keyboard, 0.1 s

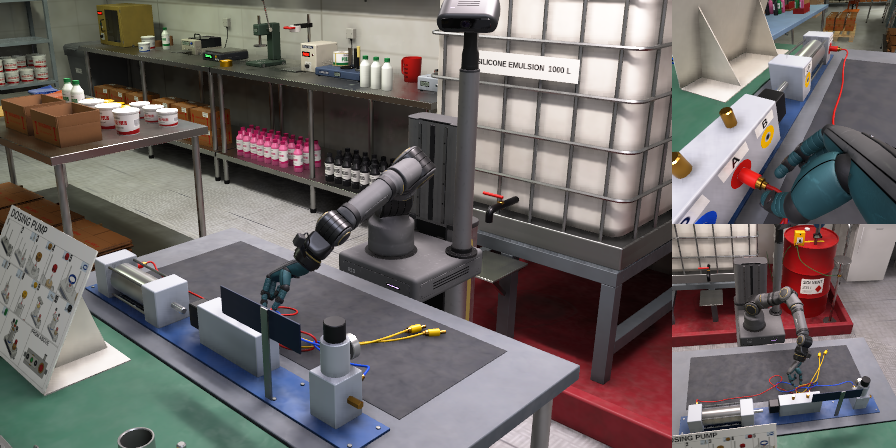R -154 722 1462, -28 71 -65, -74 27 62, 9, tips 13 25 104, 13 56 106, 6 37 54. Base. Camera 1696, -1 34 94, 100 2 0

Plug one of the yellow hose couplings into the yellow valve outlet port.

> d6 r1 w1 i1 q4 l1 z4
